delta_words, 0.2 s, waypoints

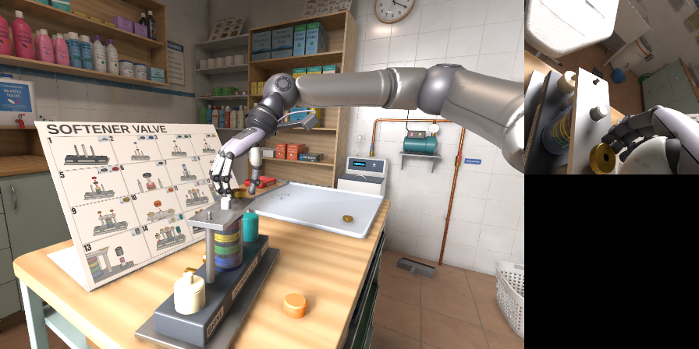R -36 118 442, 1 100 1, -82 1 -57, 35, tips 13 15 104, 18 63 105, 4 63 105, -11 64 102. Base. Camera 271, 0 19 98, 100 -3 0

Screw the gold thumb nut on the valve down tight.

R left 1 up 1 near 1 tipnear 1 ccw 34 close 1t500500500i500500500m499499500r500500500 B500500500
